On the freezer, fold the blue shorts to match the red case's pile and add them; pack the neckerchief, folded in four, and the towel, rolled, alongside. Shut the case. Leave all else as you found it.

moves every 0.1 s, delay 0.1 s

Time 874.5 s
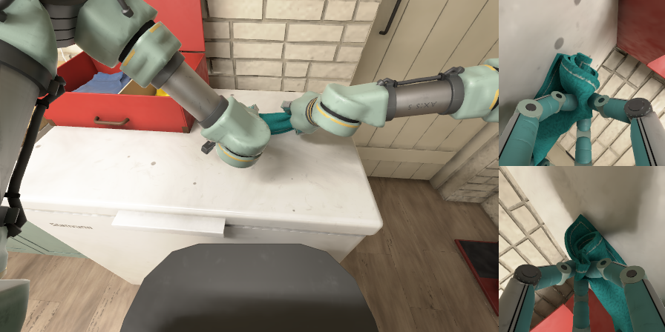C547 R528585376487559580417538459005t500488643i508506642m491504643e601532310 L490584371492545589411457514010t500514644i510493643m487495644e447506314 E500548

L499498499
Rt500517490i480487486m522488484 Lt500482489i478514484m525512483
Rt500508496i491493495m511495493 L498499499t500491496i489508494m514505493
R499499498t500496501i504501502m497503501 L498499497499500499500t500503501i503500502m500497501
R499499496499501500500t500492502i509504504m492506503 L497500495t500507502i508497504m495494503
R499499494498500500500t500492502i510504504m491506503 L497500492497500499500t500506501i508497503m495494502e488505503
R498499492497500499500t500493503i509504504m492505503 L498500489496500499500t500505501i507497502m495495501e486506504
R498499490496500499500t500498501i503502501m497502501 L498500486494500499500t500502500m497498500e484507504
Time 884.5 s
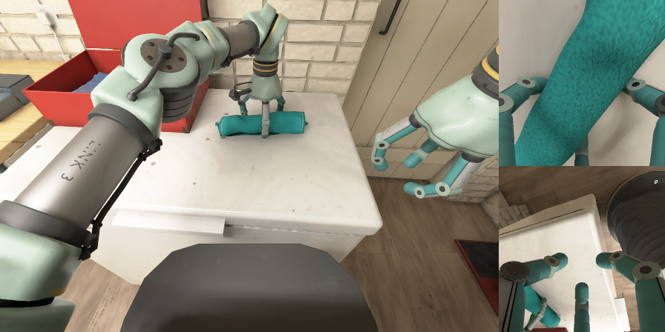C547 R557561305494599514422504438040t500472647i524514646m476514647e625511273 L507594380500600500410500544093t500556647i546473647m454473648e466534322 E500548

hold
hold
Lt500503500
hold
hold
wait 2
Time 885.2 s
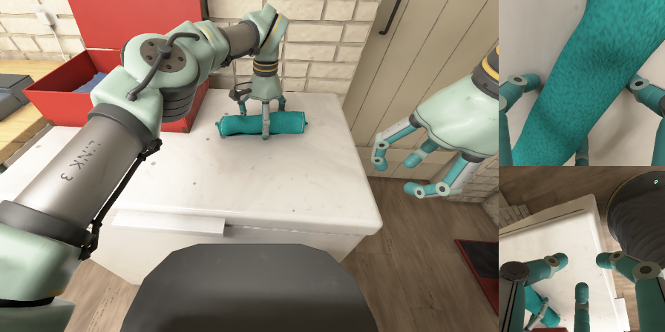C547 R557561305494599514422504438040t500472647i524514646m476514647e625511273 L507594380500600500410500544105t500560647i553469646m447469647e466534322 E500548

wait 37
Lt500496500i499501500m501500500
Lt500498500i498501500m502501500
Lt500496500i496503500m504502500
L498498497t500496500i495503500m505503500
Lt500487500i484509500m515509500
Lt500499500i496502500m504502500
Lt500492500i486508499m514508499
Lt500503500i505497500m496497500
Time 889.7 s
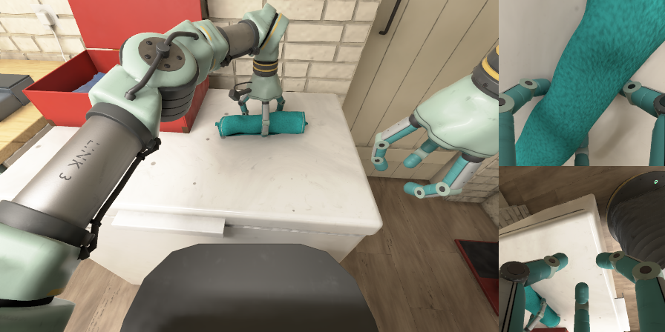C547 R557561305494599514422504438040t500472647i524514646m476514647e625511273 L506594380500600500410500544084t500552647i542475646m457475647e466534322 E500548

L499499497t500502500
hold
Lm496498500
hold
L498499497i499500500m500501500
Lt500493500i491505500m509505500
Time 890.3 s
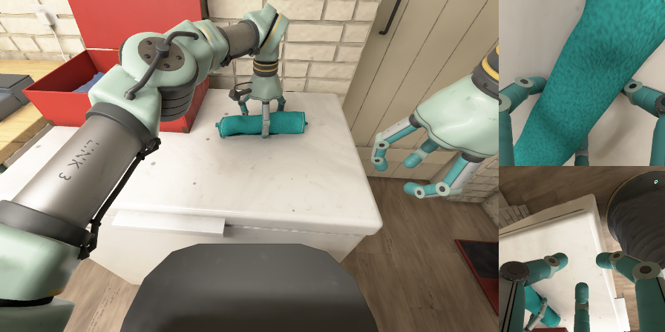C547 R557561305494599514422504438040t500472647i524514646m476514647e625511273 L507594380500600500410500544092t500554647i547473646m454473647e466534322 E500548

Lt500486499i483510498m517510498
Lt500480497i476514495m524514495
Li483510496m517510496
Lt500493498i492505498m507504498
L499499497t500504501i506497502m494497502
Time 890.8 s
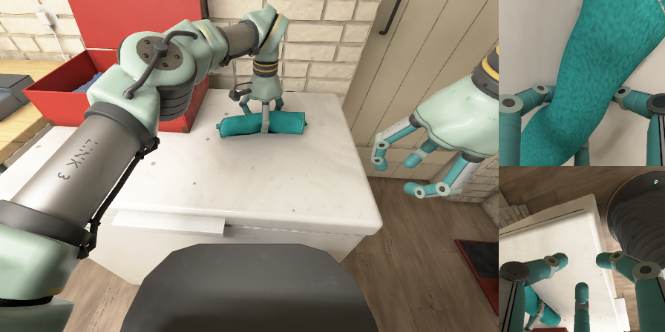C547 R557561305494599514422504438040t500472647i524514646m476514647e625511273 L507594380500600500410500544048t500536645i526485643m474485643e465533322 E500548

Lt500512502i515491503m485491503
Lt500514502i517490503m483490503
hold
hold
hold
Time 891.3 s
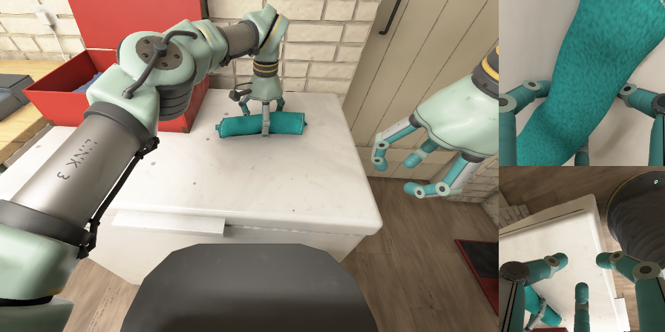C547 R557561305494599514422504438040t500472647i524514646m476514647e625511273 L507594379500600500410500544077t500548646i540477646m460477646e465533322 E500548

hold
Lt500497500i497502500m503502500
L498499497t500492500i490506499m510505499
Lt500497500i496503500m504502500
Lt500501500i501500500m499499500
Lt500503500
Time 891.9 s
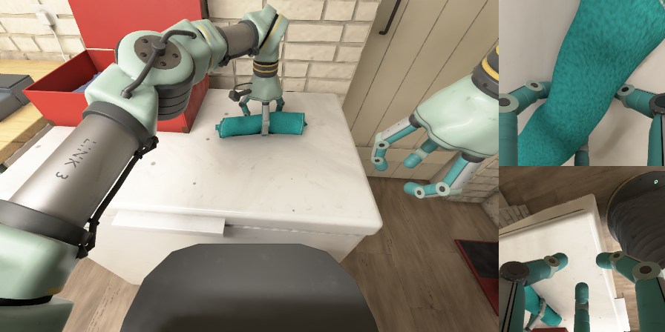C547 R557561305494599514422504438040t500472647i524514646m476514647e625511273 L507594379500600500410500544070t500544646i536479646m463479646e465533322 E500548

hold
Lt500499500i498501500m502501500
Lt500494499i491505499m509505499
Lt500488498i484509497m516509497
Lt500484497i481511495m519511495
L499498497t500486498i484509496m516509496
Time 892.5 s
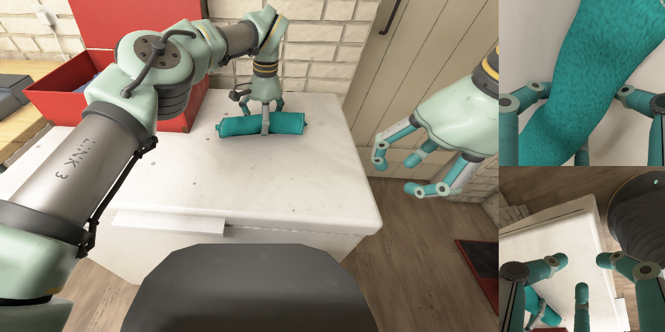C547 R557561305494599514422504438040t500472647i524514646m476514647e625511273 L507594379500600500410500544061t500541645i532482645m467481646e465533322 E500548

Li492504499m507505499
Lt500497501i498501501m501501501
L498499497t500504502i506497503m494497503
Lt500509502i512494503m489493503
Lt500509502i513493503m488493503
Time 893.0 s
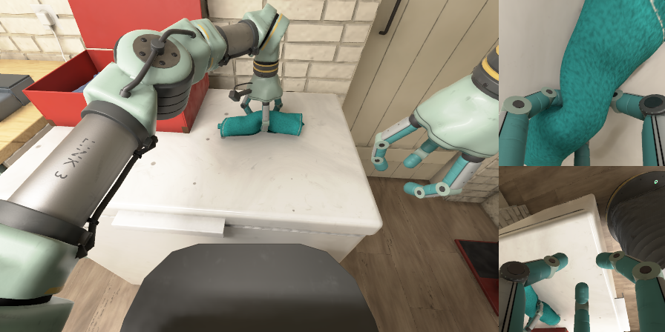C547 R557561305494599514422504438040t500472647i524514646m476514647e625511273 L507594379500600500410500544036t500530645i521488644m479488644e464533322 E500548

Lt500507501
Lm495497501
Lt500501500
hold
L499499497t500498499i497502499m504502499
Lt500493499i491505498m509505498
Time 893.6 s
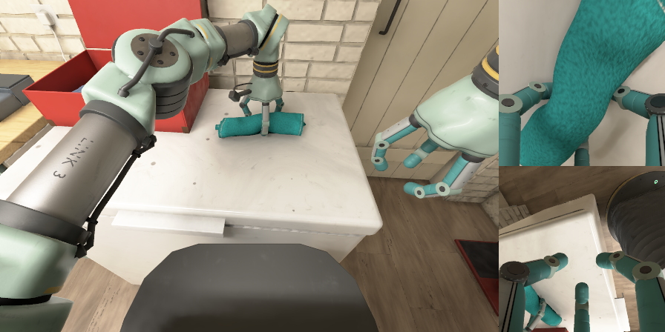C547 R557561305494599514422504438040t500472647i524514646m476514647e625511273 L507594379500600500410500544061t500539647i533481647m467481647e464533322 E500548

Lt500489498i486508496m514508496
Lt500489498i487508496m513507496
Lt500494499i493504498m507504498
Li498501501m502501501
Lt500499501i501500502m499499502
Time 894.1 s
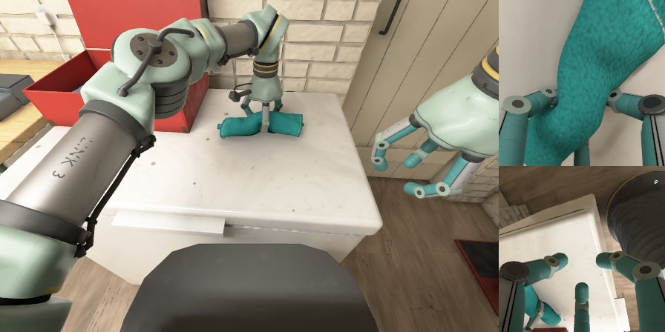C547 R557561305494599514422504438040t500472647i524514646m476514647e625511273 L507594379500600500410500544035t500528645i521487645m479488645e464533322 E500548

Lt500500501i502499502m498499502
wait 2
L499496498m499499501
L499493497i501500501
L498489497t500500501m499499501
L498486496
L498483496
L499482495t500499500i499500500
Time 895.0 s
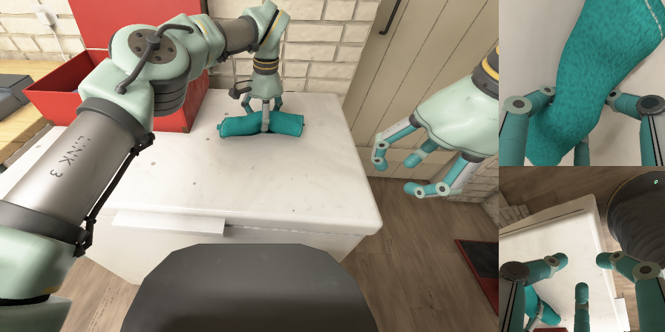C547 R557561305494599514422504438040t500472647i524514646m476514647e625511273 L507592378500600500410500544039t500529647i524486646m477487646e464531322 E500548

L499481494
L498481494
L498481493m501501500
L498482492i499501500
L498482491
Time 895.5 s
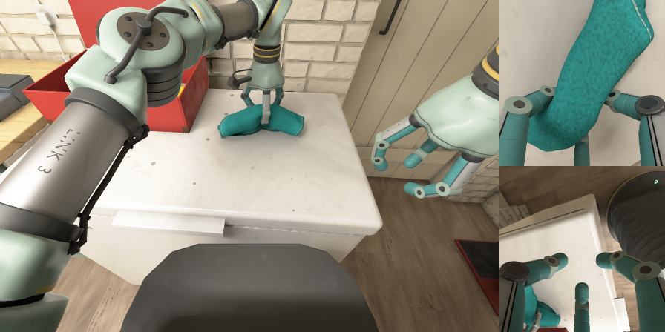C547 R557561305494599514422504438040t500472647i524514646m476514647e625511273 L506585377500600500410500544038t500528647i523486647m477487647e463526321 E500548

L498482490
L497483490t500499500
L498484490
L498487491
L498489492m501500500
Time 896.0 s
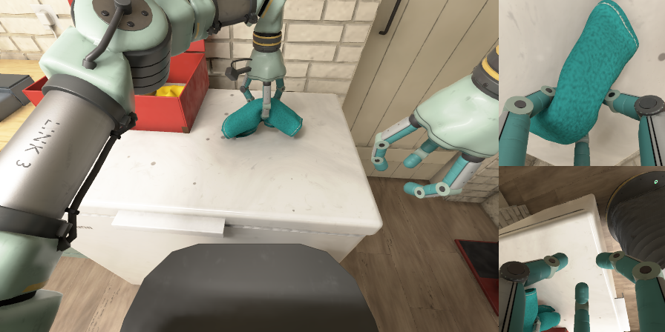C547 R557561305494599514422504438040t500472647i524514646m476514647e625511273 L506578374500600500410500544037t500527647i522487647m478487647e460521320 E500548

hold
L498496496
hold
Lt500499500
hold
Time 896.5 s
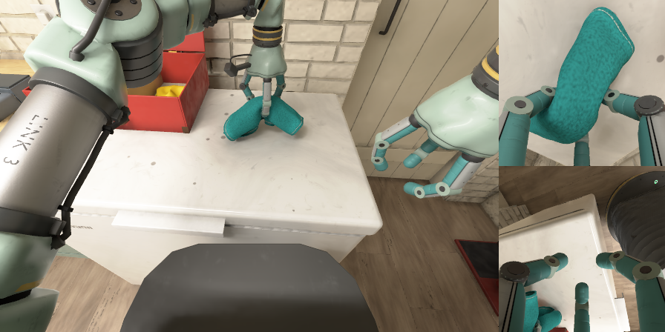C547 R557561305494599514422504438040t500472647i524514646m476514647e625511273 L506576372500600500410500544036t500527647i522487647m478487647e459519319 E500548

hold
Li499501500
hold
L499499499m501501500
hold
L499499499
Lt500499500i499500500
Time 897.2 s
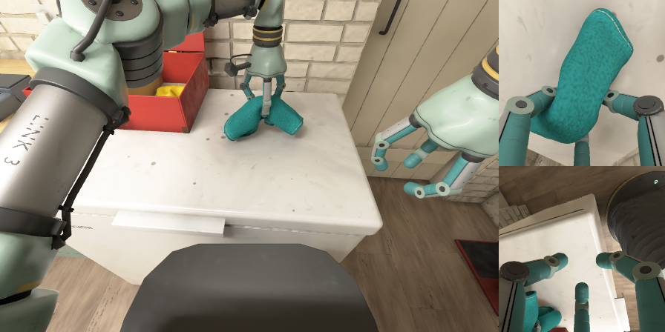C547 R557561305494599514422504438040t500472647i524514646m476514647e625511273 L506576372500600500410500544035t500526647i522488647m478488647e459519319 E500548

hold
hold
Lm501500500
hold
hold
Li499501500
Lt500499500
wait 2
Lm502501500
L499500499i499501500
L499502500
L499505502i498501499
L499508503t500499499
L499510505
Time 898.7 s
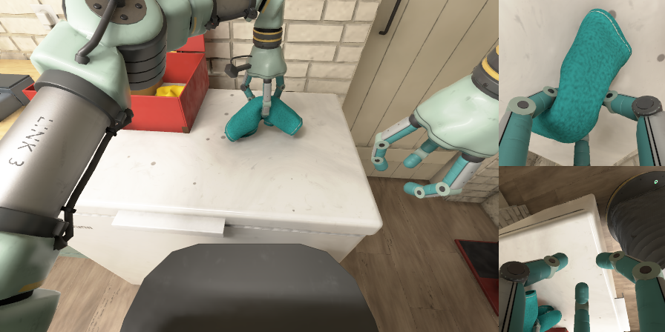C547 R557561305494599514422504438040t500472647i524514646m476514647e625511273 L506577373500600500410500544032t500525647i520488647m480489647e460520319 E500548

L499512505t500499500
L499514505
L500515505
L500515504
L499515504
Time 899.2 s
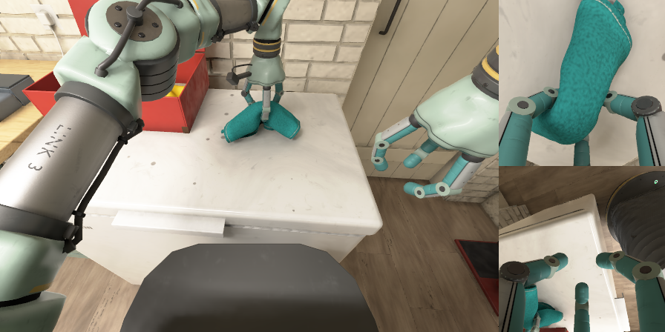C547 R557561305495599514422504438040t500472647i524514646m476514647e625511273 L506583376500600500410500544031t500524647i520489646m480489647e462524320 E500548

L499516503
L499516503
L499515502
L499515501
L499513501
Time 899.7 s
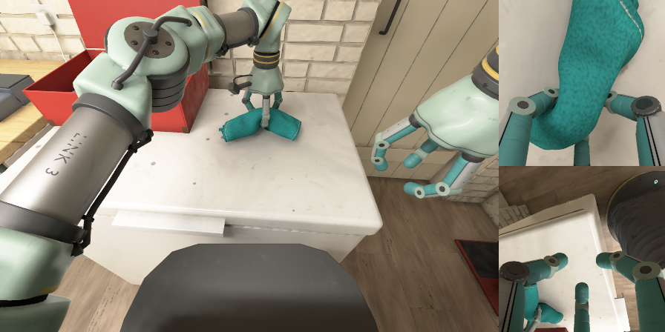C547 R557561305494599514422504438040t500472647i524514646m476514647e625511273 L507590378500600500410500544031t500524647i520489646m480489647e464529321 E500548

L499511500
L498507499
L498503499
hold
hold
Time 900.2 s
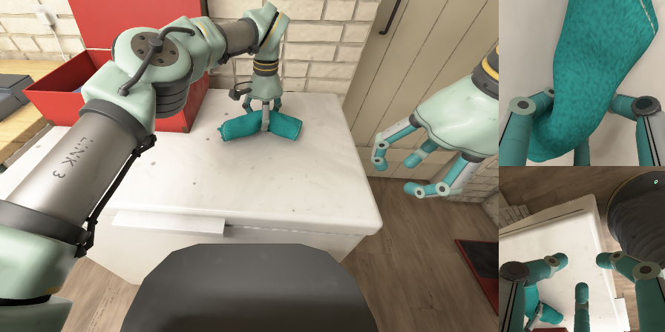C547 R557561305494599514422504438040t500472647i524514646m476514647e625511273 L507593379500600500410500544030t500524647i519489646m480489647e464532322 E500548

hold
hold
Lt500501500i501500501m500500499
Lt500507500i506496501m494497500
Lt500514500i513492501m487492500
Lt500515500i515491500m485491500
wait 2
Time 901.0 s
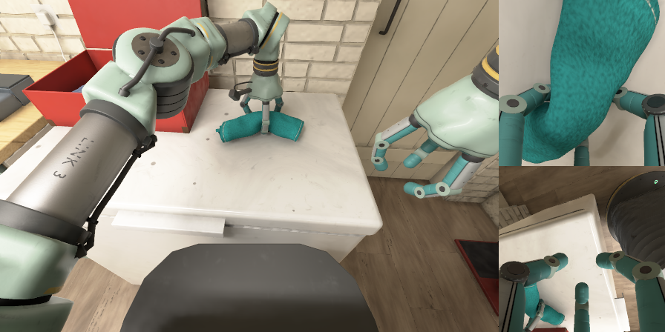C547 R557561305494599514422504438040t500472647i524514646m476514647e625511273 L507594379500600500410500544058t500538647i532482647m469482647e464532322 E500548

hold
hold
Lt500504500i504498500m496498500
L499498498
L499498499t500507500i506497500m494497500
L499498499t500506500i505497500m495497500
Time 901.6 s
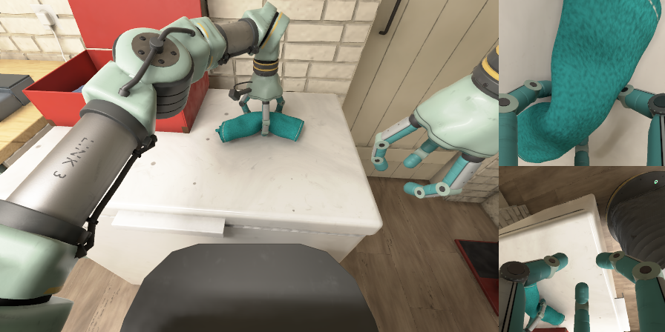C547 R557561305494599514422504438040t500472647i524514646m476514647e625511273 L507593379500600500410500544072t500544647i538478647m462478647e464532322 E500548

L499497499t500506500i505497500m494497500
L499497499t500506500i505497500m494497500
L498497499t500506500i505497500m494497500
L498497499t500507500i506496500m494496500
L499496499t500506500i506497500m495497500
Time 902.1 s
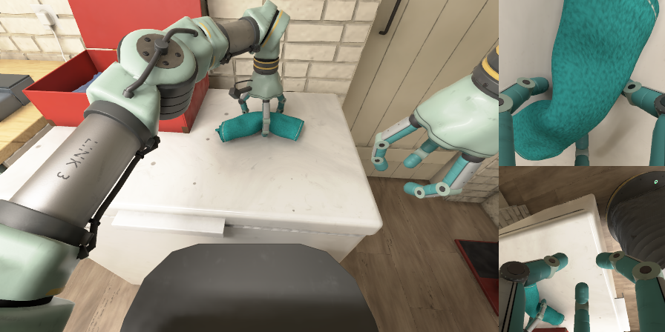C547 R557561305494599514422504438040t500472647i524514646m476514647e625511273 L507593380500600500410500544090t500553647i546474647m454474647e466533322 E500548

L499495499t500506500i506497500m495497500
L499494498
L498492498
L498489497t500502500i502499500m498499500
L498486497t500501500i501499500
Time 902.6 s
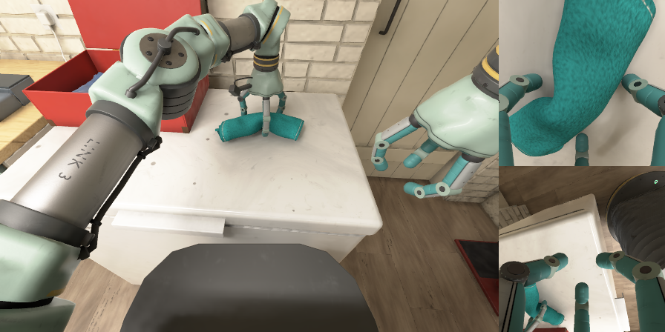C547 R557561305494599514422504438040t500472647i524514646m476514647e625511273 L507591380500600500410500544103t500560647i552470647m449470647e467532321 E500548

L498483497t500501500i501499500m498499500
L497482497t500501500
L496482497
L495482497
L494483496
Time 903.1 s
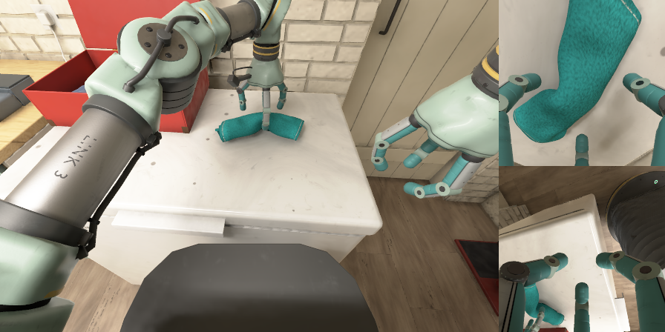C547 R557561305494599514422504438040t500472647i524514646m476514647e625511273 L506584380500600500410500544107t500562647i553470647m447469647e468529320 E500548

L492484495
L489485494
L486485493
L484486492
L483488492
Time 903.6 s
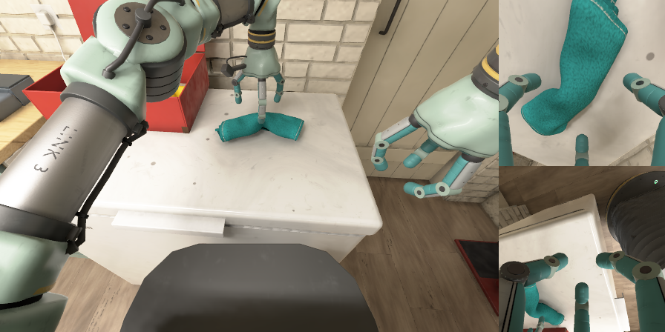C547 R557561305494599514422504438040t500472647i524514646m476514647e625511273 L503578379500600500410500544107t500562647i553470647m447469647e464524320 E500548

L484489493
L486492493
L489494495
hold
hold
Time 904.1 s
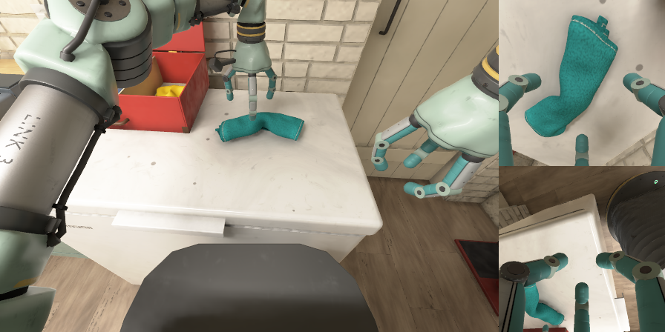C547 R557561305494599514422504438040t500472647i524514646m476514647e625511273 L498575377500600500410500544107t500562647i553470647m447469647e455519320 E500548

hold
L496501498500498500500t500501500i502499500m499499500
L492504498500497500500t500503500i503498500m498498500
L488508498500495500500
L485512499500493500500t500503500i503498500m497498500
L485515499500492500500
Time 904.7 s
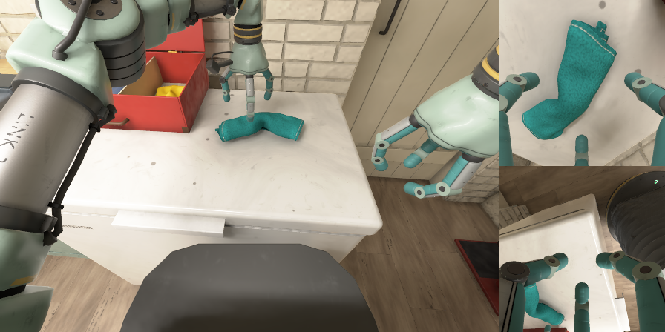C547 R557561305494599514422504438040t500472647i524514646m476514647e625511273 L496576377500600500409500542111t500564647i555468647m445468647e452519320 E500548

L486517499500491500500t500502500i502499500m497499500
L489518499500492500500t500502500
L492518498500493500500
L495520498500495500500
L498520498
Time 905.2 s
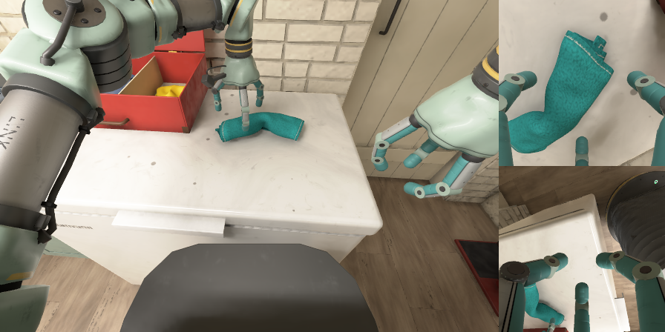C547 R557561305494599514422504438040t500472647i524514646m476514647e625511273 L491584377500600500405500531117t500567647i557467647m442467647e446522322 E500548

L499520499
L499519499
L498517499
L498513498
L499508498
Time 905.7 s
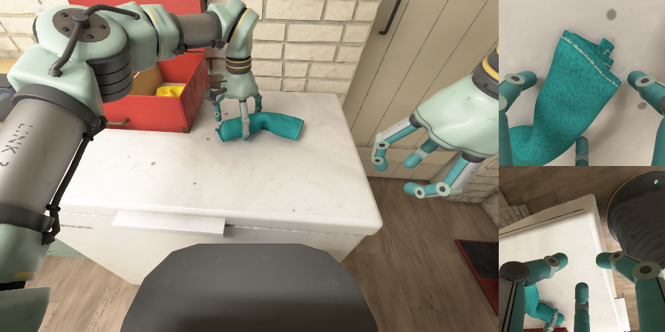C547 R557561305494599514422504438040t500472647i524514646m476514647e625511273 L491592377500600500404500528117t500567647i557467647m442467647e445527323 E500548

hold
hold
hold
hold
L503499499t500498500
L506499500t500494500i496502500m505503500
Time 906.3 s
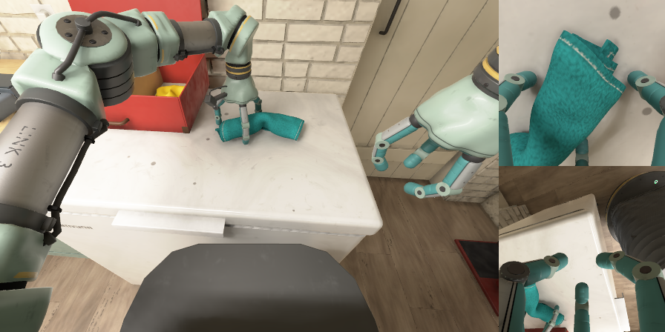C547 R557561305494599514422504438040t500472647i524514646m476514647e625511273 L491594377500600500404500528117t500567647i557467647m442467647e444528324 E500548

L510499500t500496500i498501500m502501500
L510498500i497502500m503502500
L509498500t500494500i492505501m508505501
L506499499t500489500i486508500m514508500
Lt500488500i486508500m515508500
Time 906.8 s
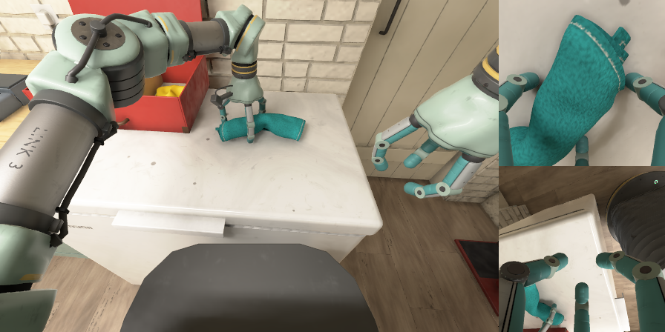C547 R557561305494599514422504438040t500472647i524514646m476514647e625511273 L494594377500600500404500528107t500562647i553469647m446469647e449529324 E500548

L500499498t500489499i488507499m513507499
L498498497t500489499i489506498m511506498
Lt500489499i490506498m510506498
L498498497t500487499i489506498m510506498
L498499497i493504499
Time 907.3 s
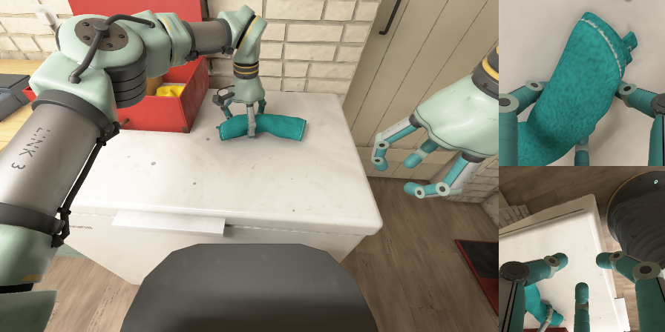C547 R557561305495599514422504438040t500472647i524514646m476514647e625511273 L495594377500600500404500529066t500544646i535480646m466480646e449529324 E500548

L498499497t500497500i499501500m501500500
L497499497t500504501i504498501m495497501
Lt500509501i509495502m490494502
L497498497t500505500i506497501m494497501
Lm497498501
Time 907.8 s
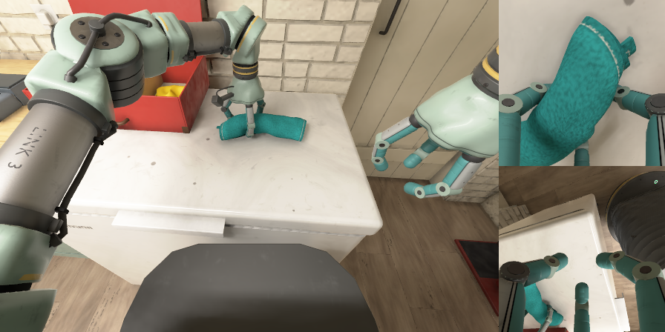C547 R557561305494599514422504438040t500472647i524514646m476514647e625511273 L494594376500600500404500529061t500540646i533481646m467481646e448529324 E500548

L498497497t500497500i498501500m502501500
L498497497t500496500i494503499m505503499
L498497497t500492499i488506498m511506498
L498497497t500488498i484509496m515509496
L498497497t500489497i486508496m514508496
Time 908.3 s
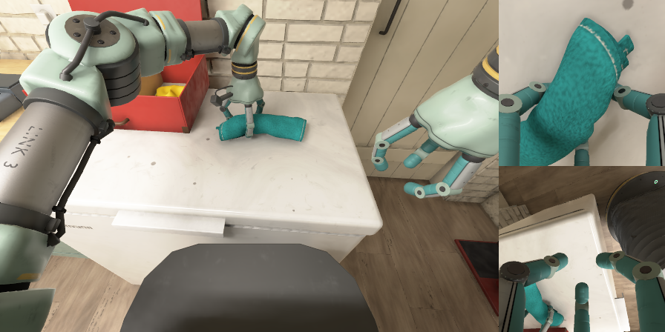C547 R557561305494599514422504438040t500472647i524514646m476514647e625511273 L494594376500600500404500528058t500538646i531482646m468482646e447528323 E500548

L497496497t500490498i489507497m511506497
L497496497t500492499i492505498m508505499
L498497497t500493499i494504498m506504499
L499497497t500494499i494503499m506504499
Lt500494499i494503498m506504498
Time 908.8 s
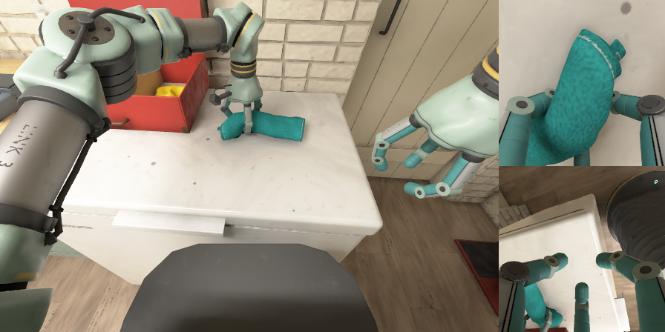C547 R557561305494599514422504438040t500472647i524514646m476514647e625511273 L493593375500600500404500529026t500525644i516491642m483490643e446527323 E500548

L499498498t500494499
Lt500494499i494504498m506504498
Lt500494499
Lt500495499i495503499m504503499
Lt500497500i497502500m502502500
Lt500499500i500500501m499500501
Lt500499500i501500501m498500501e500509502
Lt500499500i501500501m498500501e497516503
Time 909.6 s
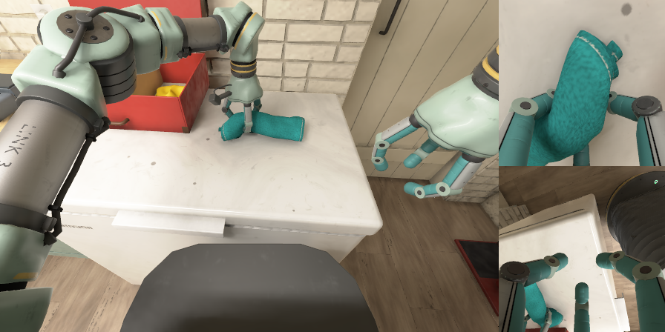C547 R557561305494599514422504438040t500472647i524514646m476514647e625511273 L494593375500600500404500529024t500523646i516490645m484490645e446527323 E500548

Li501500501e496520504
Lt500500501i501500501m499500501e497521504
Le499522504
L500496498i501500500
L500493497500500501500
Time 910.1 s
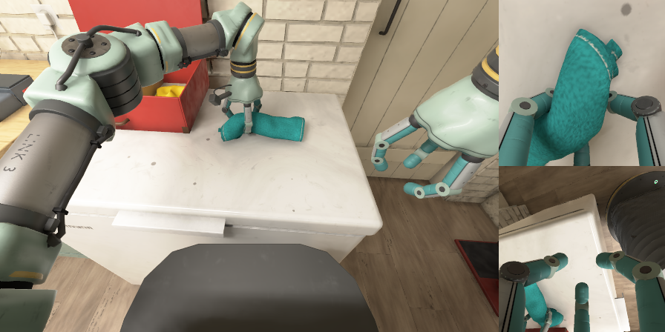C547 R557561305495599514422504438040t500472647i524514646m476514647e625511273 L494593375500600500404500529029t500524647i518489646m481489646e444534325 E500548

L501488497500501503500t500498499
L503483496500501505500
L504479495499502506500
L505478494499502506500t500499500
L505477494499502507500
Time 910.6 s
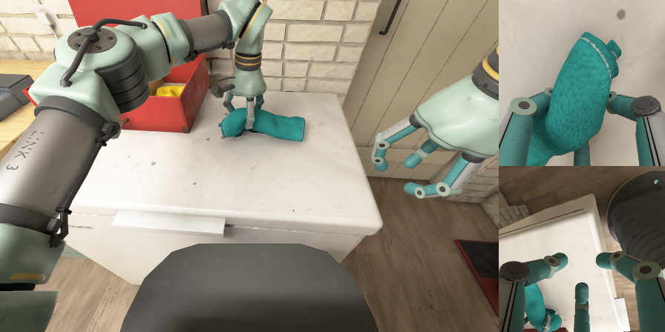C547 R557561305494599514422504438040t500472647i524514646m476514647e625511273 L495587374494600499405495530029t500524646i519489646m481489646e447532324 E500548

L505477493499502507500
L506477493499502507500
L506477492499503506500
L506478491499504505500
L506478491499505505500
